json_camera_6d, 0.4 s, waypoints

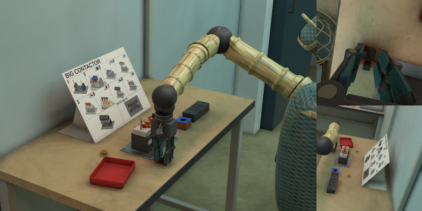R 19 182 1842, -1 92 40, -86 -21 46, 30. Camera 937, 1 -92 -40
{"arm": {"position": [0.019, 0.182, 1.842], "rotation": [-0.505, 0.342, -0.792, -0.863, -0.211, 0.459], "gripper": 0.030}}

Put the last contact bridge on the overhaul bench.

{"arm": {"position": [0.007, 0.079, 1.848], "rotation": [-0.505, 0.342, -0.792, -0.863, -0.212, 0.459], "gripper": 0.030}}
